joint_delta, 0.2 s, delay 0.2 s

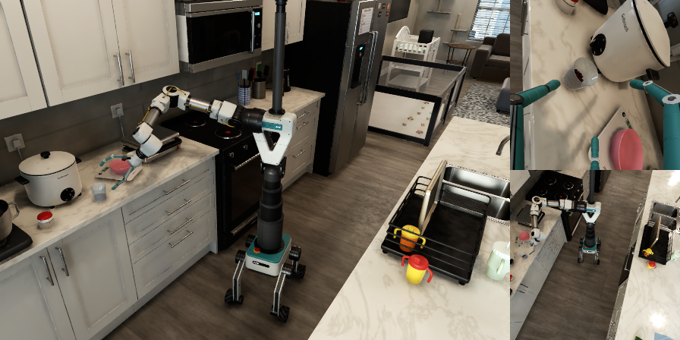R joints -30 109 20 98 -127 77 -19, 518 -691 106, 24 -73 -64, -74 -56 36, 143, tips 0 -78 200, 68 39 200, -67 39 200. Torso joints 356. Base. Camera 1764 555 1051, -82 -31 -48, -37 93 3

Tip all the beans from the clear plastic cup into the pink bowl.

R383577501556326483651501t500500500i500500500m500500500 B500500500
